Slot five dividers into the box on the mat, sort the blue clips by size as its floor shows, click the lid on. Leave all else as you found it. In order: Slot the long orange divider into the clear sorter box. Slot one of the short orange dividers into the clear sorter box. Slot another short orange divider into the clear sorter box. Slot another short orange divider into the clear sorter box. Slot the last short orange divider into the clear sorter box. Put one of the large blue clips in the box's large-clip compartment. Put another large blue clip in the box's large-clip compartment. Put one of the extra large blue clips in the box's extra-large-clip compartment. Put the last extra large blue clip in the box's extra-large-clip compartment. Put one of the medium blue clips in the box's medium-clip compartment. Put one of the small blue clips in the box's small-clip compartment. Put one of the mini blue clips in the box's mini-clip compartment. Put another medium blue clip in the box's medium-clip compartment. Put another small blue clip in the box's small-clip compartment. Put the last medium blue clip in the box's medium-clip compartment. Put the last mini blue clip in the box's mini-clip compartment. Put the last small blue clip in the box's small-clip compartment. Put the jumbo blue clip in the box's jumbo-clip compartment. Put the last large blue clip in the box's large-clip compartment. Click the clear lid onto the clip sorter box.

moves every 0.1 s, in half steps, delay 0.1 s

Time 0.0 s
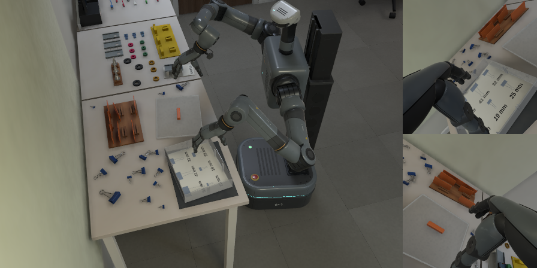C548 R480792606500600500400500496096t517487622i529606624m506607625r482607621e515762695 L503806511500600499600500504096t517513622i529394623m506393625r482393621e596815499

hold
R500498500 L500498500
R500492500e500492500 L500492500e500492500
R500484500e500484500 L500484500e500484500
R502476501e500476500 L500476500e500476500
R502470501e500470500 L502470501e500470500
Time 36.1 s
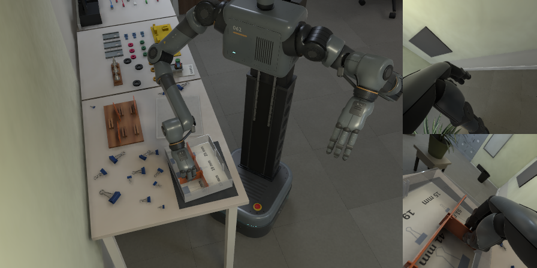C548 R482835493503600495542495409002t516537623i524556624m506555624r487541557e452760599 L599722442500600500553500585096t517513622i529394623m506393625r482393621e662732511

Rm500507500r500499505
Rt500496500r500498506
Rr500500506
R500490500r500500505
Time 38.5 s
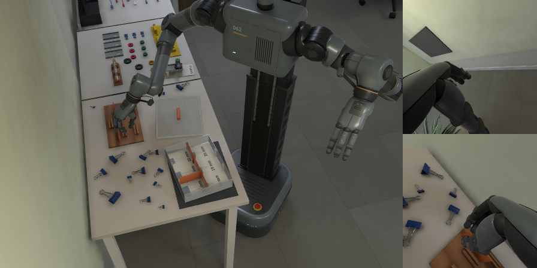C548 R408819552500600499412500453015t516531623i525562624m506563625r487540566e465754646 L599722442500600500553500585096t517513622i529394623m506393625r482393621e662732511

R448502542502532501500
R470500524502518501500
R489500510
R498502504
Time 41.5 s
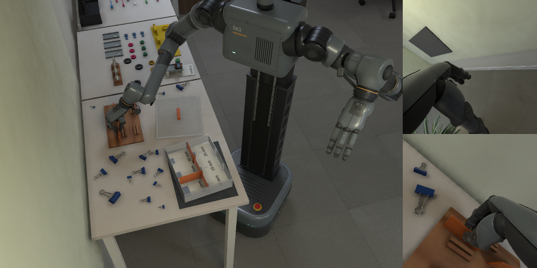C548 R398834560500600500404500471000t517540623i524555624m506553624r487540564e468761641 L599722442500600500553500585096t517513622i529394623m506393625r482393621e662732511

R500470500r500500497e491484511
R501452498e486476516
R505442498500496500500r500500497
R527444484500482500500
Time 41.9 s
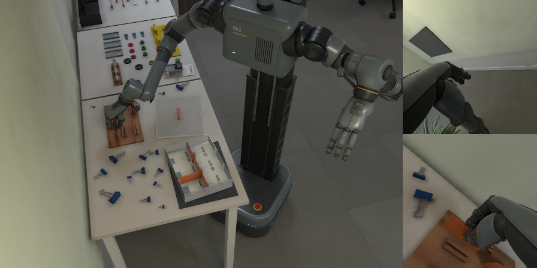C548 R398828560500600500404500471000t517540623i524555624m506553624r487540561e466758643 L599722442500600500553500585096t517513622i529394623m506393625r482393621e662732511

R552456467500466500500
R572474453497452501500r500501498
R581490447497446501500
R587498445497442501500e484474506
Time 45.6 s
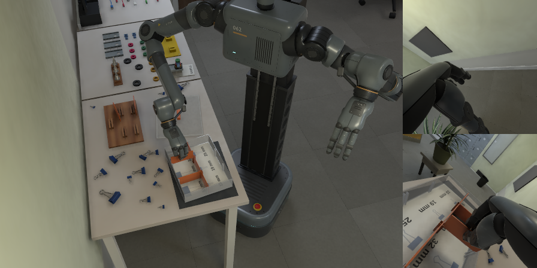C548 R474825514504600491545490411000t517540623i524554624m506553624r486543556e443745618 L599722442500600500553500585096t517513622i529394623m506393625r482393621e662732511

R500544500
R500546500
R500542500
R499534502
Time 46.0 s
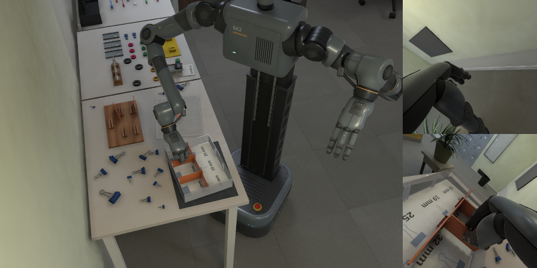C548 R474832514505600492545491411000t517540623i524554624m506553624r486543556e444747616 L599722442500600500553500585096t517513622i529394623m506393625r482393621e662732511

hold
R499514502t503526488i499487495
R499506502503500499500
R499500502
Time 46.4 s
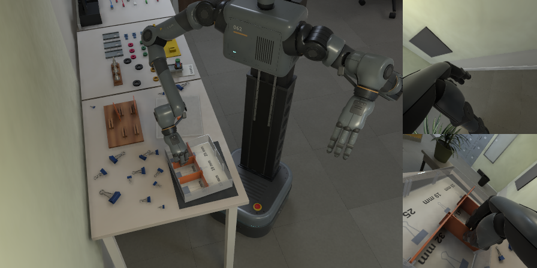C548 R474835514505600492545490411000t517540623i524554624m506552624r486543556e444748616 L600722442500600499553500585096t517513622i529394623m506393625r482393621e662732511

R500500500
hold
hold
Rt502513495i499493497m500494497
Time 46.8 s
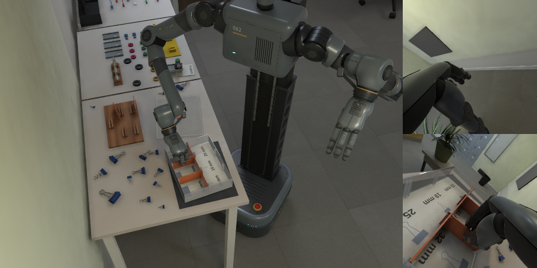C548 R474834514505600493545491411000t517540623i524554625m506553624r486543556e444748616 L599722442500600500553500585096t517513622i529394623m506393625r482393621e662732511

Rt501500500i500499500m500499500
Rt500499500i500501500m500501500
Rt500499500i500502500m500502500
Rt500499500i500502500m500502500
Rt500498500i500503500m500503500
Rt500493500i501507500m500508500r500499504
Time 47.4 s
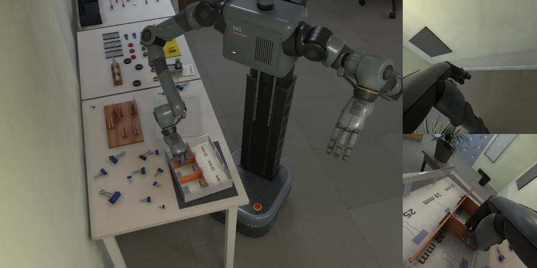C548 R474834514506600493545491411002t517537623i524557625m506555625r486543556e444748616 L599722442500600500553500585096t517513622i529394623m506393625r482393621e662732511

Ri501506500r500497506
Rt500496500i500504500r500498507
Rr500499506
R500492500r500500504
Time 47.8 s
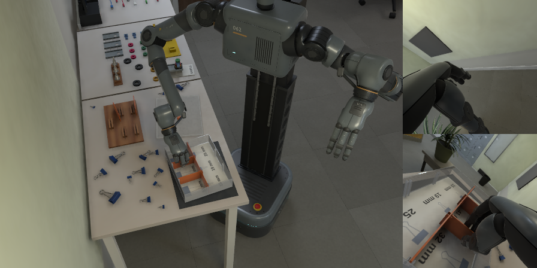C548 R474835514506600493545491411015t517531623i525563625m506562625r487540563e444748616 L599722442500600500553500585096t517513622i529394623m506393625r482393621e662732511

R498478499r500500503
R498462499
R500448500
R492446514500506500500
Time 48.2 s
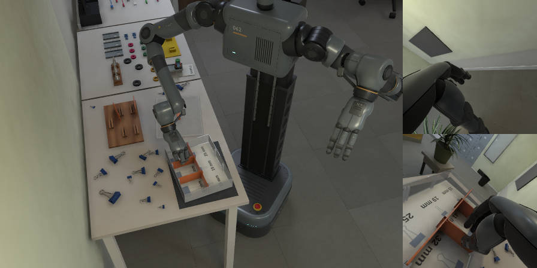C548 R474827514506600493545491411015t517531623i525563625m506563625r487540566e443745617 L599722442500600500553500585096t517513622i529394623m506393625r482393621e662732511

R476448533502518501500
R462462560502532501500
R448482582502544501500
R439496595502552501500
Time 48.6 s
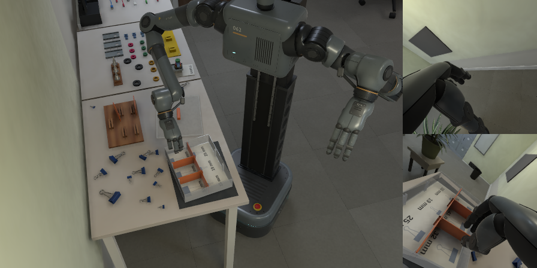C548 R466819525503600493525492403015t517531623i525563625m506563625r487541566e445738633 L599722442500600500553500585096t517513622i529394623m506393625r482393621e662732511

R435500600502554501500
R432502601504554502500
R433504599504554502500
R432504601504556500500
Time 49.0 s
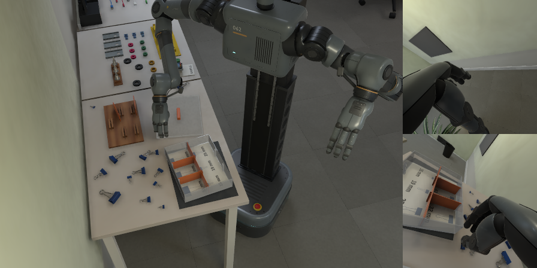C548 R452818546501600494485494401015t517531623i525563625m506563625r487541566e459735654 L599722442500600500553500585096t517513622i529394623m506393625r482393621e662732511

R431504603504556500500
R432504601504556502500
R432504601504556502500
R432502601504556500500
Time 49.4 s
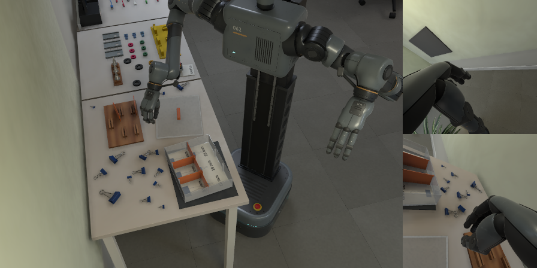C548 R437819566499600496447496415015t517531623i525563625m506563625r487541566e476735667 L599722442500600500553500585096t517513622i529394623m506393625r482393621e662732511

R431502603504556500500
R434504602504556500500
R434504602503556499500
R436504598503554499500
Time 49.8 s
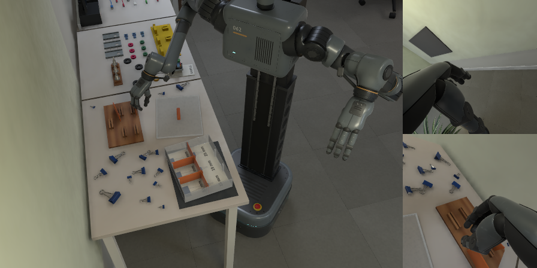C548 R423818587499600498418498443015t517531623i525563625m506563625r487541566e490737672 L599722442500600500553500585096t517513622i529394623m506393625r482393621e662732511

R442504590503548499500
R454502573503540499500e518510499
R466502551503528499500
R480502528503516499500
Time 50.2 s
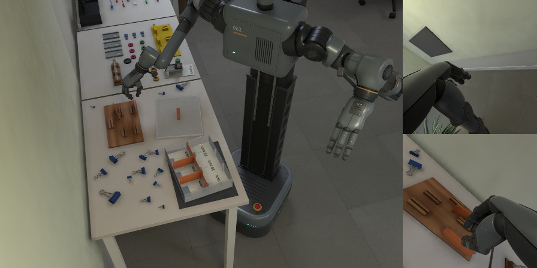C548 R413819602500600499405500468015t517531623i525563625m506563625r487541566e494739672 L599722442500600500553500585096t517513622i529394623m506393625r482393621e662732511

R492502512500508500500
hold
hold
R501516498
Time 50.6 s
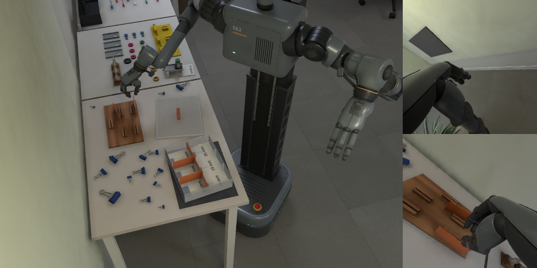C548 R411819604500600500404500473015t517531623i525563625m506563625r487541566e495740672 L599722442500600500553500585096t517513622i529394623m506393625r482393621e662732511

R502534496
R502542496
R502542496
R503538499
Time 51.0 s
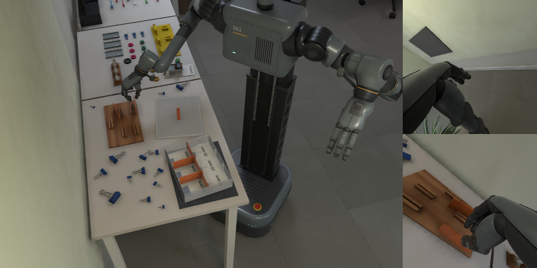C548 R411827604500600500404500473015t517531623i525563625m506563625r487541566e496746669 L599722442500600500553500585096t517513622i529394623m506393625r482393621e662732511

R503532499
R503528499
R500524500
R500514500
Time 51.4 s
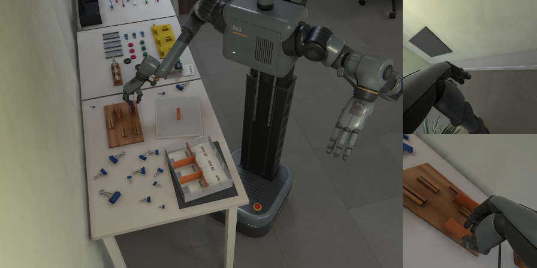C548 R412833604500600500404500473015t517531623i525563625m506563625r487541566e497750667 L599722442500600500553500585096t517513622i529394623m506393625r482393621e662732511

hold
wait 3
Rt500502500i500497500m500497500
Rt500504500i499495500m500495500
Rt500504500i499494500m500495500
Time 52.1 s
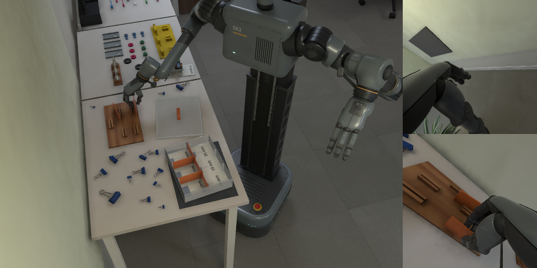C548 R412834603500600500404500473011t517533623i525561625m506560625r487541566e497750666 L599722442500600500553500585096t517513622i529394623m506393625r482393621e662732511

Rt500504500i499494500m500495500
Rt500504500i499494500m500495500
Rt500504500i499494500m500495500
Rt500504500m500495500
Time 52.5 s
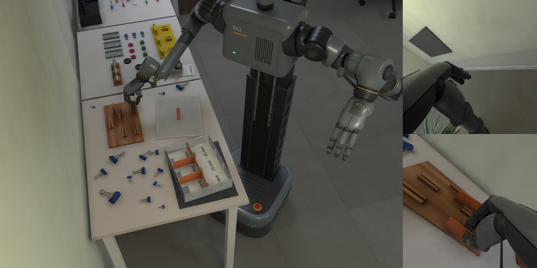C548 R412834603500600500404500473001t517537624i524555626m506554625r487541566e497750666 L599722442500600500553500585096t517513622i529394623m506393625r482393621e662732511

Rt501505498i500496498m500498498
Rt502516494i499491496m500494496r500500498
Rt503526488i499487493m500490493r500500497
R500498500t504526488i499486494m500489494
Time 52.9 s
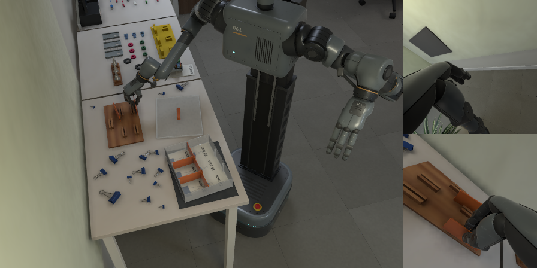C548 R412834603500600500404500473000t517539623i524553625m506553624r487541565e497750666 L599722442500600500553500585096t517513622i529394623m506393625r482393621e662732511

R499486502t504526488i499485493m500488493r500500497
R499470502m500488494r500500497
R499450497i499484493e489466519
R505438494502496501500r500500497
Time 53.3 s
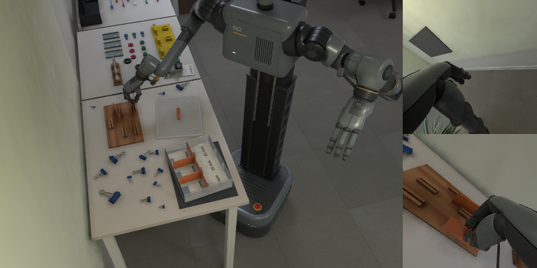C548 R412828604500600500404500473000t517539623i524553625m506553624r487541561e496746669 L599722442500600500553500585096t517513622i529394623m506393625r482393621e662732511

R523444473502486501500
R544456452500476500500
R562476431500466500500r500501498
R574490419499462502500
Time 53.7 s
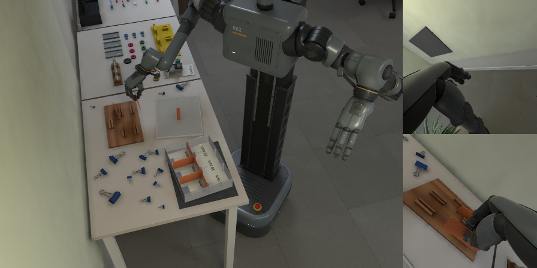C548 R421818594499600500410499457000t517539623i524553625m506553624r487541559e495740672 L599722442500600500553500585096t517513622i529394623m506393625r482393621e662732511

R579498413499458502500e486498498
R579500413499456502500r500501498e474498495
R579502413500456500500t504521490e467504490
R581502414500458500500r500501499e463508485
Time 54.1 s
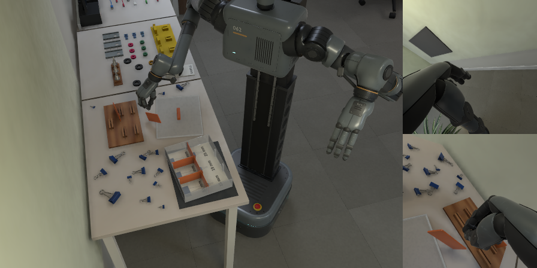C548 R436818578497600500425498434000t516544621i524551624m506549622r487542557e492740671 L599722442500600500553500585096t517513622i529394623m506393625r482393621e662732511

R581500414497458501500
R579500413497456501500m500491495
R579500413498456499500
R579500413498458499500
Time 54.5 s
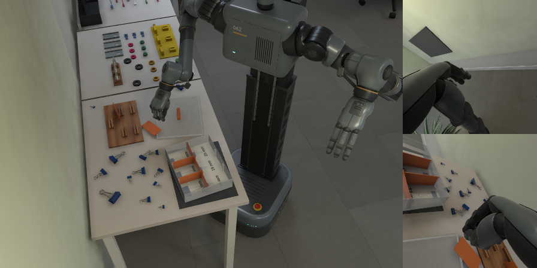C548 R456818557496600498453497412000t516544621i524551624m506549622r486543557e481745665 L599722442500600500553500585096t517513622i529394623m506393625r482393621e662732511

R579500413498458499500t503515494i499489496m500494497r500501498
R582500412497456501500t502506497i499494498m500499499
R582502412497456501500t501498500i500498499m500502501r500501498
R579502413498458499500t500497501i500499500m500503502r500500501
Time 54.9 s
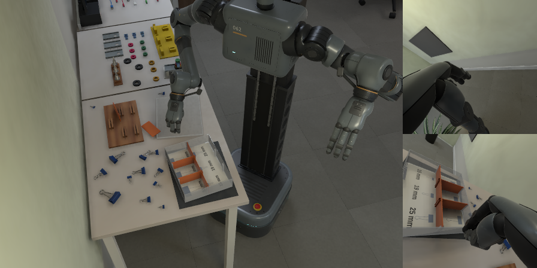C548 R473818539496600496484495401000t516542622i524552625m506550623r486543555e471753652 L599722442500600499553500585096t517513622i529394623m506393625r482393621e662732511

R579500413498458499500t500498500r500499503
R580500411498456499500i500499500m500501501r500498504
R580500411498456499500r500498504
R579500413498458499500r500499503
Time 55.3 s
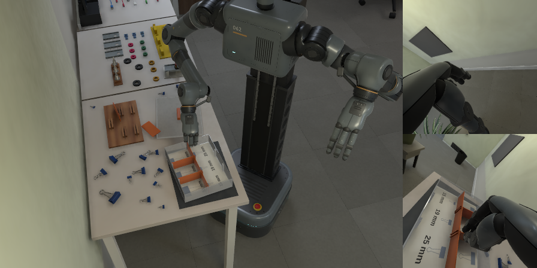C548 R489818523497600494512494401000t516540622i524552625m506552624r487542558e464760638 L599722442500600499553500585096t517513622i529394623m506393625r482393621e662732511

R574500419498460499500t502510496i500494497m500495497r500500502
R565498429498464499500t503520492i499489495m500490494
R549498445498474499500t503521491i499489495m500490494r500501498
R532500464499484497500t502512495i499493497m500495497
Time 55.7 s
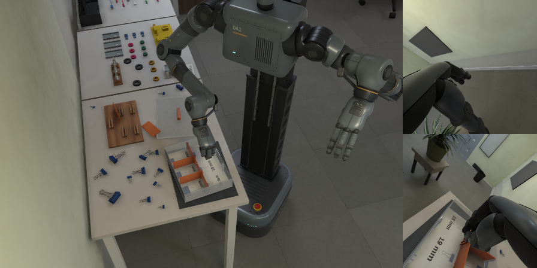C548 R505818505498600492540494409000t516543621i524551624m506549623r487542560e459766612 L599722442500600500553500585096t517513622i529394623m506393625r482393621e662732511

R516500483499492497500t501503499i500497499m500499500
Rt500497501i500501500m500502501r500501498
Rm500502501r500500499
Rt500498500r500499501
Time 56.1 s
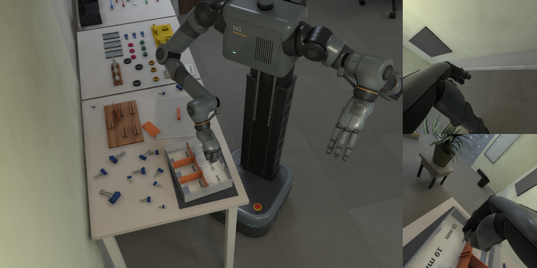C548 R507818503500600492543493410000t516541622i524552625m506551624r486543557e459766609 L599722442500600500553500585096t517513622i529394623m506393625r482393621e662732511

hold
Rt500494502i501507503m500498497
Rt499482504i502524505m500490485r500500502
Rt500463504i504540502m500488467r500499504
Rt501457500i504541498m500494459r500499506
